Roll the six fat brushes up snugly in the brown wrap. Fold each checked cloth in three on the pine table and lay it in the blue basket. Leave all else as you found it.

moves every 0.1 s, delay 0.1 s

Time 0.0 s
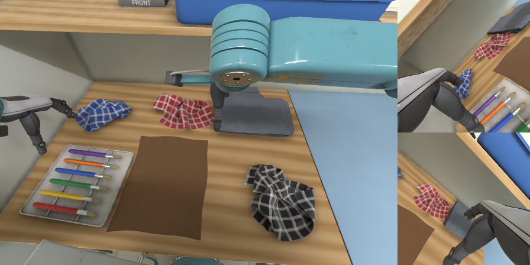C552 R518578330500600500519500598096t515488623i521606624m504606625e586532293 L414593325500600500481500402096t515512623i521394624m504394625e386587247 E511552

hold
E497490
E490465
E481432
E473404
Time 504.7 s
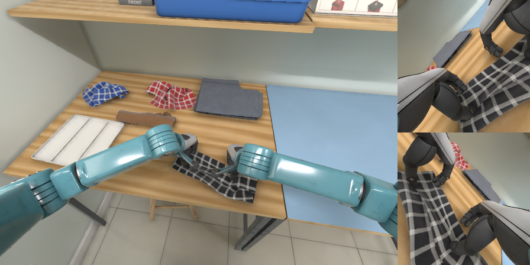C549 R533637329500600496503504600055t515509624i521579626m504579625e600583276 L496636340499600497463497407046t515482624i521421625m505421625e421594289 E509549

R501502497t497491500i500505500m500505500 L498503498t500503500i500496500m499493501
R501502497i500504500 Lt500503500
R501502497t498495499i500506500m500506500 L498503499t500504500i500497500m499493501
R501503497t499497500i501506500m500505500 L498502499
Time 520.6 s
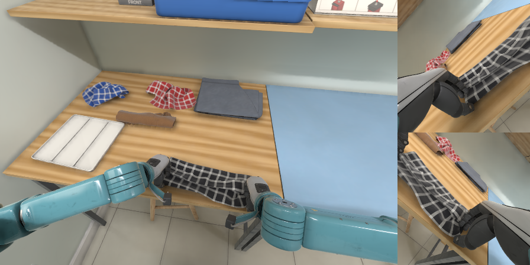C549 R543637302500600502516498599023t515528625i521566625m504566626e611588260 L477637320500600502479502402024t515473625i521434626m504434625e402596270 E509549

R500503500 L500504500
R500504500i501500500 L500505500i500500499
hold
R500503500t500499500 L500504499
Lt501499499
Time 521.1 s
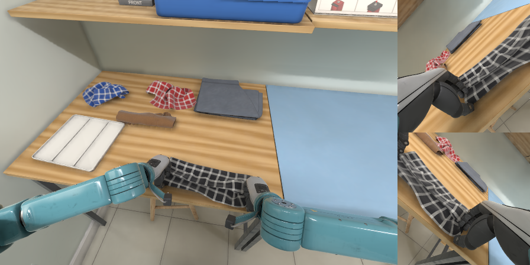C549 R543637302500600502516498599023t515528625i521565625m504566625e611588260 L477637320501600502479502402024t514473625i521434625m504434625e402596270 E509549

Ri500501501
Rm500501500
Li500499500
Rt501501499i500500501m500499499 Lt501494500i500502500m500502500
Rt501503499i500498499 L500503501t502488498i500506499m500504499
R501503501t501508498i500496498m500497499 Lt502482495i500511497m500506498
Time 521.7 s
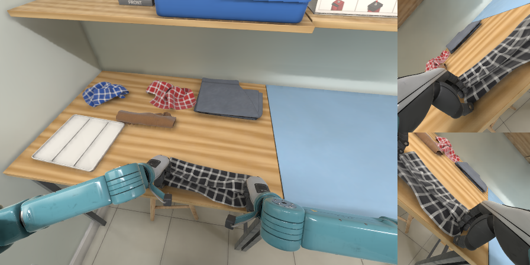C549 R543637303500600503516497599021t515529624i521564626m504565625e611588260 L477637320501600502479502402018t515468624i521435625m504435625e402596270 E509549

Rt501513497i500492497m500496499 L500504502t502484495i499511497m500506498
R501503501t501517495i499489497m500495499 Lt501489496m500505499
R500502502m500496499 L500502502i500505499
R500502502t501509497i499493498m500497499 Lt501493498i500506499m500503500
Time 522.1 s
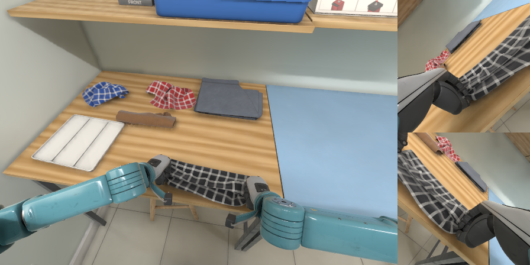C549 R543637303500600502516498599001t516542621i520557623m504559623e611588260 L477638321501600502479502402001t516458621i521442623m504441623e403596270 E509549

R501503502t501507498i500493498m500498500 L500503502
R501503502m500498500 L500504503t501491497i500507498m500503499
R501503503t502508497i500493498m500498500 L500504503t501490497m500504499
Rt502509497i500493498m500498500 L499503503i500507498
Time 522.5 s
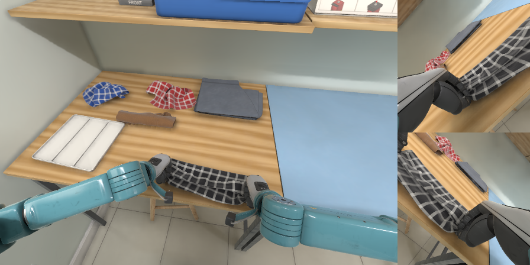C549 R543637304500600502516498599000t514542621i521554623m504557623e611588261 L478638322501600502479502402000t516458621i521443623m504443624e403596271 E509549

R501503502m500498500 L499504503
R501503503t503510497 L500504503t501490496i499508498m501504499
Ri499495499m500498500 Lt500489496
R500503501t503508497i499495498
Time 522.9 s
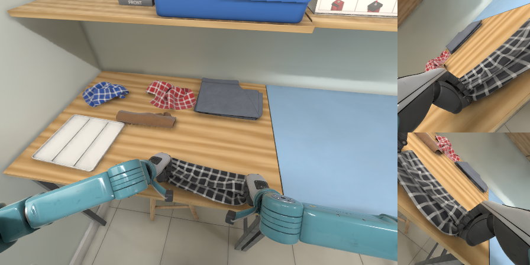C549 R543637305500600503516498599000t513545621i520551622m504554623e611588261 L478637322501600502479503402000t516458622i521444624m504443624e403596271 E509549

Ri499494498m500498500 Li499509497m500504498
R501504500t504509497 L499504501t501488495
Lm500505498
Ri500494498
hold
Rt504510496m500498499
Ri499494498 Lt501487495
R501502500 L499502501
R501499501 L499498501
R501493504i500493497 L499493503499499501500
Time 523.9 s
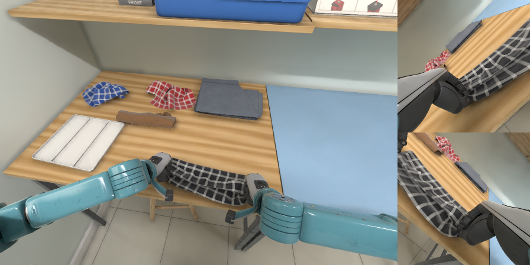C549 R543637305500600502516498599000t513545621i520551623m504554623e611588261 L478637322501600502479502402000t516458622i521443624m504444624e403596272 E509549

R501486506500500499500 L500486504500499501500
R501480508 L501480505501499500500
R502478509501500499500 L502478507501499500500
R502478510502500500500t502494504i500503502m500502503 L502478508502500500500
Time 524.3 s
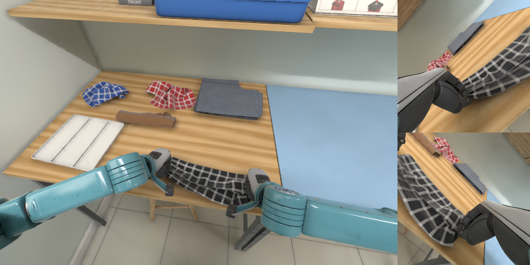C549 R544629308501600503516497599000t513546621i521552623m504554623e611585264 L478629325500600503481503402000t516458622i520443624m504444624e405595275 E509549

R501487506t502496503i500500502m500499502 L501487504
Rt502498503
Rt501500501m500499500 L499500500
R500500500t501508498i499494498m500497499
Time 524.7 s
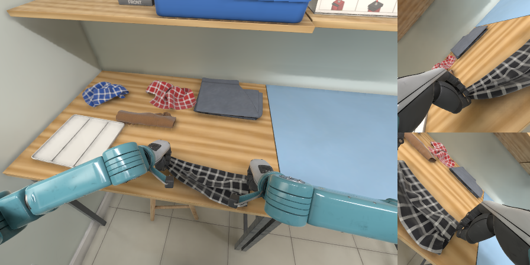C549 R544626310501600504516496599000t514542624i522553626m504553625e611584265 L478626326500600504481504402000t516458622i520443624m504444624e405594276 E509549

Rt502516494i499489496m500495498
Rt503517493i499488495m500494498
Rt502510496i499492497m500497499
R499501499t502505498i499497498m500501500
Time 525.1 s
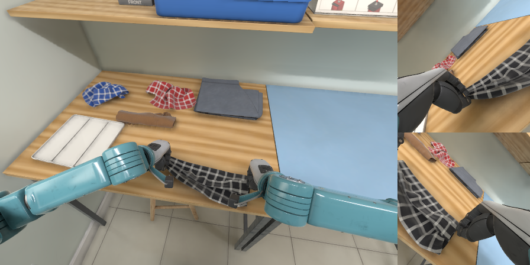C549 R544626310501600504516496599000t514545624i522551625m504551625e611584265 L478626326500600504481504402000t516458622i520443624m504444624e405594276 E509549

R498502498t501493500i500507500m500508501
R496503496t501484500i500515501m500513501
R495503494t500483501i500515501m500513501
R493504492499500500500t500487501
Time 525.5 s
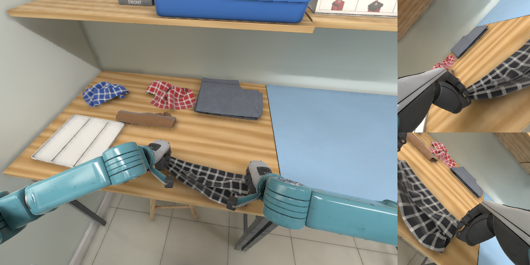C549 R543627308501600504516496599016t515532624i522564626m504563626e610585264 L478626326500600504481504402000t516458622i520443624m504444624e405594276 E509549

R492505492i499503500
R492505492t501499500i499500499
R493505491499500501500
R493506491
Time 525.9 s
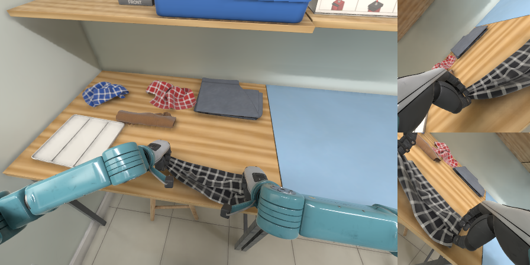C549 R539629304500600503516497599024t515527624i521566625m504566626e607588264 L478626326500600504481504402000t516458622i520443624m504444624e405594276 E509549

R493507493
R495508495
R497510496
R498510498
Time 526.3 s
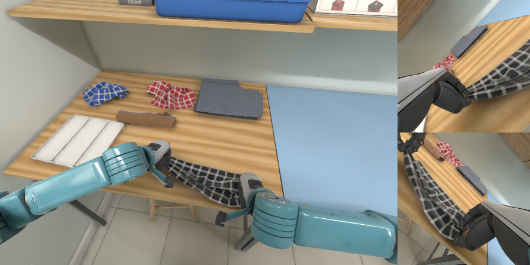C549 R537633302500600502516498599024t515527624i521567625m504566626e605590263 L478626326500600504481504402000t516458622i520443624m504444624e405594276 E509549

R499510499
R500508500
R500506500
hold
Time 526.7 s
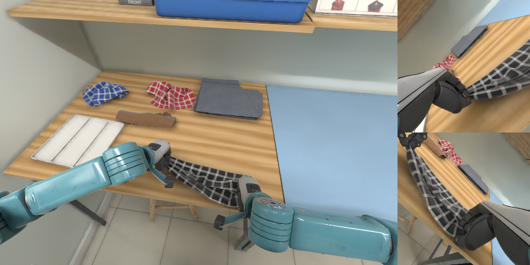C549 R537636302500600502516498599024t515527624i521567625m504566626e605591262 L478626326500600504481504402000t516458622i520443624m504444624e405594276 E509549

hold
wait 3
R500501500
R500502500
R500503500
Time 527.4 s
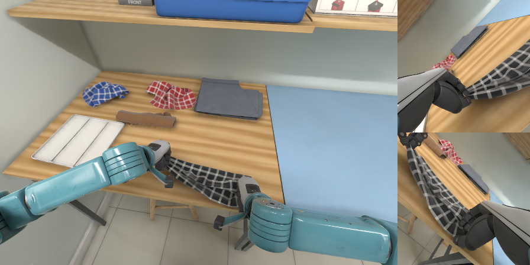C549 R537636302500600502516498599024t515527624i521567625m504566626e605592262 L478626326500600504481504402000t516458622i520443624m504444624e405594276 E509549

R500503500
R500504500
Rm501501500
Rm501502500
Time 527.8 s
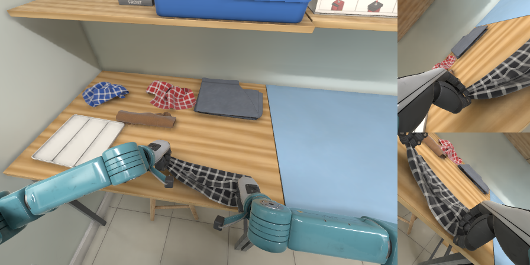C549 R537637302500600503516497599024t515527625i521566625m504566625e605592262 L478626326500600504481504402000t516458622i520443624m504444624e405594276 E509549

hold
hold
Rm500502501
Rt500499501i501501501
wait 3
R500503500t500502499i500499500m500499500
Rt500503499m500499501
R500503501t500504499i500497500m500497500
R501503501t501508498i500496499m500499500
R501503501t501516496i499491498m500497499
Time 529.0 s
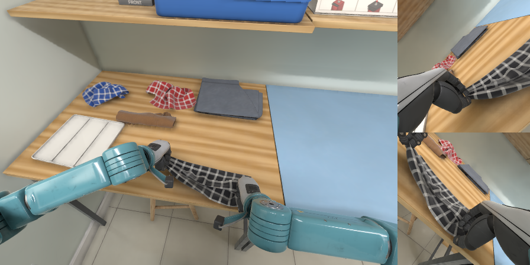C549 R537637303500600503516497599021t515528624i521564625m504564625e605592262 L478626326500600504481504402000t516458622i520443624m504444624e405594276 E509549

R501502501t502521494i499487496m500495498
R500502501
R500502501t501511496i500492497m500496499
R500503501i500492497m500497499
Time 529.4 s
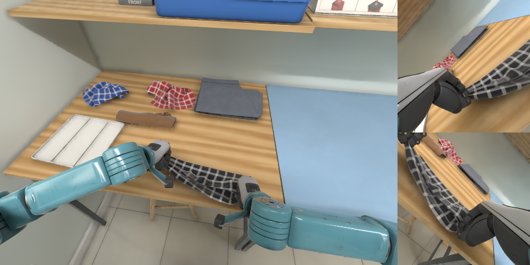C549 R537637303500600503516497599000t516543621i521557624m505560623e605592262 L478626326500600504481504402000t516458622i520443624m504444624e405594276 E509549

R501503502t501509496
Ri499491497m500497500
R500503502t501509497
hold
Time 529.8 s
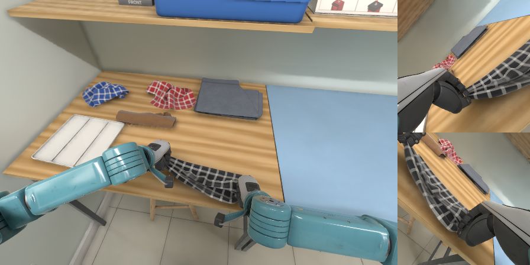C549 R537637304500600503516497599000t515544620i521556624m504558623e605591262 L478626326500600504481504402000t516458622i520443624m504444624e405594276 E509549

R500502501t502510497i500491497
R501503501i500490496m500497499
Rt502511496
Ri499489496
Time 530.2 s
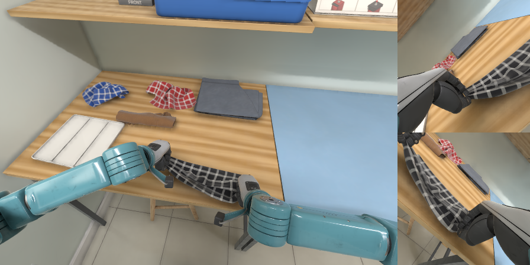C549 R537637304500600503515497599000t515544621i520556624m504557623e605591262 L478626326500600504481504402000t516458622i520443624m504444624e405594276 E509549

hold
hold
Rm500497499
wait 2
R500500501499500499500 L501498501499500500500
R500496502 L502495501
R500490505t502512495 L503491503
R500485507m500497499 L502487504501500500500
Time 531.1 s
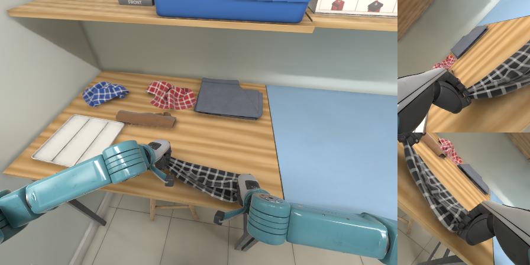C549 R537636305501600502515498599000t515544621i520556624m504556623e605591263 L479625326500600503481503402000t516458622i520443624m504444624e406594277 E509549

R500481509 L502485505502499499500
R500479511501500500500 L502484506502499499500
R501479511502500499500i500488496 L502482506502500500500
R502479512502500499500 L501482506502500500500
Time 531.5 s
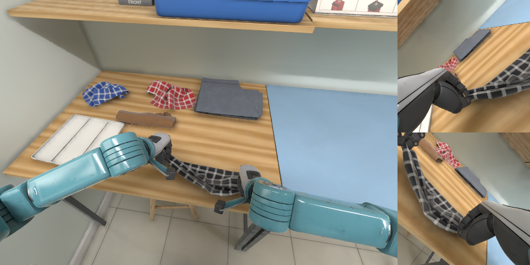C549 R537626309501600503515497599000t515544621i520556624m504556623e604588267 L480617329501600506481506402000t516458622i520443624m504444624e408593281 E509549

R502479512502500500500e500489511 L501482506503499499500
R502480512502500500500m500497499e501488510 L501482507503499499500
R502480513503500499500t502513495 L501483507503500500500
R501479513503500499500 L501483506503500500500
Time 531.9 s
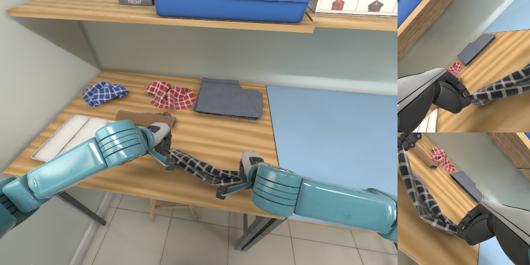C549 R538619314502600506515494599000t515544621i521555625m504555623e604584271 L480610331502600510482510402000t516458622i520443624m504444624e409591284 E509549

R501479512503500500500i499488495m501497499 L501483506
R502479511502500500500m501496499 L501482506502499499500
R502479511503500500500 L501482506503499499500
R502479511503500499500 L501482506503499500500
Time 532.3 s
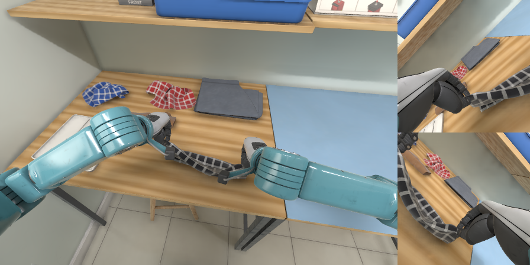C549 R539610319502599510515490598000t515545622i521555625m505555624e604580274 L480603334502599513483513402000t516458622i520443624m504444624e411590287 E509549

R502479511503500499500t502513494 L501483506503499500500i500510496
R502479511503500500500 L501483506
R501479511503500500500e500487509 L501482506502500499500
R502479511503500499500 L501482506503499499500e502491510
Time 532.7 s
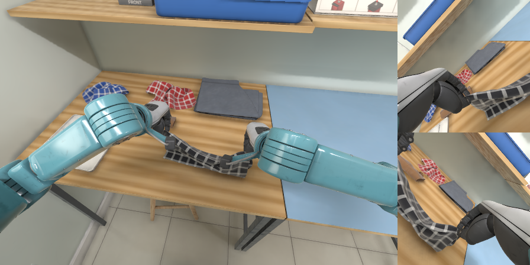C549 R540599325503599515515485598000t515545622i521555625m505555624e604575278 L481594337503598517484518403000t516458622i521443624m504444624e413587291 E509549

R502478510503500499500 L501482505503499499500
R501478509503500500500 L500482504503500500500
R501478507503500500500 L500482503503500500500
R501478506504500499500 L501481503504500499500
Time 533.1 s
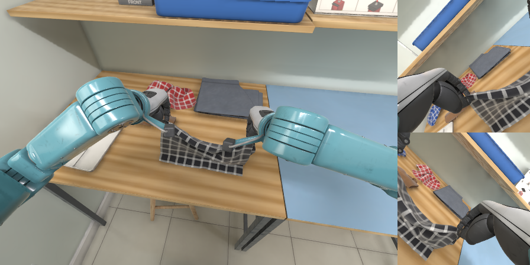C549 R540590329503598519515480597000t515545622i521555625m505555624e603571281 L481586339503598522485522404000t516458622i521443624m504444624e415584295 E509549

R501477506505500499500 L501481503504500499500
R501477505504500499500 L501482503503500500500
R501478503504500499500 L501484503503500500500
R500481502504500500500 L500485502503500499500
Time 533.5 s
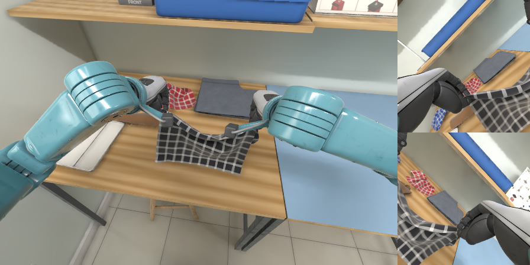C549 R541581331505597525515475596000t515544622i521555625m505555624e602567283 L482579340504596526485527405000t516458622i521443624m504444624e417581298 E509549

R500486502503500500500 L499489501
R500491501 L500493501501500500500
R500496501 L500497501
hold
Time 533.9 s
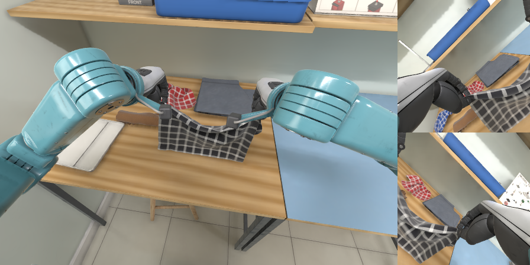C549 R541576332505596528514472595000t515544622i521555625m505555624e602565284 L482575341505596529485529405000t516458622i521443624m504444624e417580299 E509549

L500500500
hold
hold
hold
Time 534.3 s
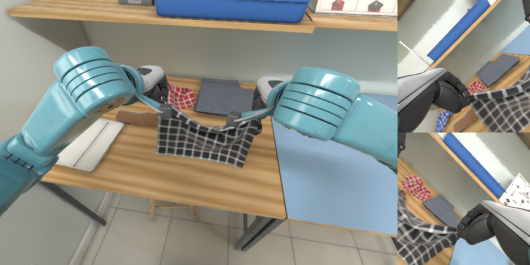C549 R541576332505596528515472595000t515544622i521555625m505555624e602565284 L482575341505596529485529405000t516458622i521443624m504444624e417580299 E509549

hold
hold
hold
hold
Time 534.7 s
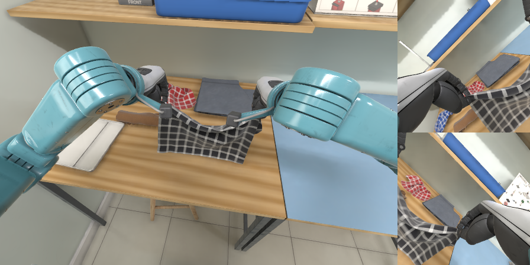C549 R541576332505596528515472595000t515544622i521555625m505555624e602565284 L482575341505596529485529405000t516458622i521443624m504444624e417580299 E509549

hold
hold
hold
hold
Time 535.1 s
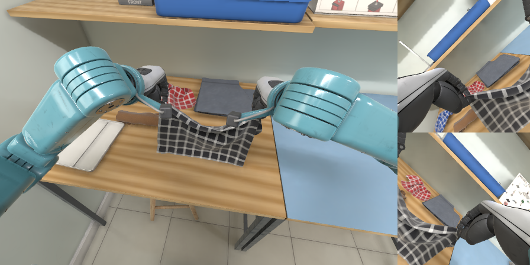C549 R541576332505596528515472595000t515544622i521555625m505555624e602565284 L482575341505596529485529405000t516458622i521443624m504444624e417580299 E509549

hold
hold
hold
hold
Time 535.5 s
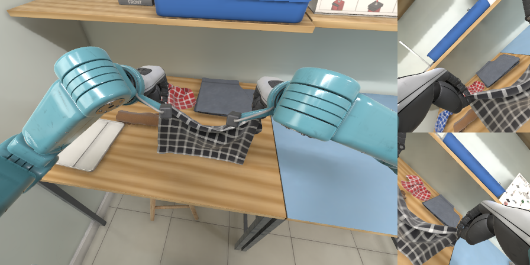C549 R541576332505596528515472595000t515544622i521555625m505555624e602565284 L482575341505596529485529405000t516458622i521443624m504444624e417580299 E509549

R502501500 L501502500
R505503500 L502505501
R509506500e510500493 L503510501
R511508500e513501491 L504513502
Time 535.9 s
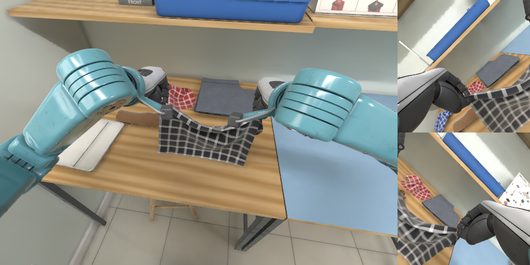C549 R542577332505596528515471595000t515544622i521555625m505555624e604565283 L482577341505596529485529405000t516458622i521443624m504444624e417581298 E509549

R511511502 L503516504499500500500
R510514505499500500500 L503517506
R508515508 L503517509499500500500
R507514509499500501500 L503516510498500500500
